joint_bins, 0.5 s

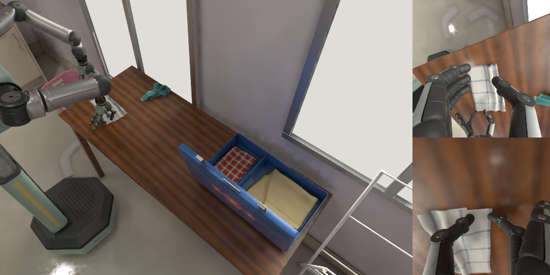R joints 77 8 -120 81 -57 -8 -7, 465 -34 22, -2 0 -100, -99 15 1, 24, tips 0 -22 145, 23 98 133, 0 20 147, -23 101 131. L joints 93 30 -125 90 -57 3 -52, 544 204 125, 0 -1 -100, 93 -37 0, 39, tips 0 30 145, 23 -28 147, 0 -28 147, -23 -28 147. Torso joints 853. Base. Camera 11 -1296 1452, 43 41 -80, 69 -72 0

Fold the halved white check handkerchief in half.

126 127 127 124 130 128 126 49 128 128 128 128 128 128 128 128 128 128 128 128 128 128 128 128 128 128 128 80 128 128 128 128 128 128 128 128 128 128 128 128 128 128 128 128
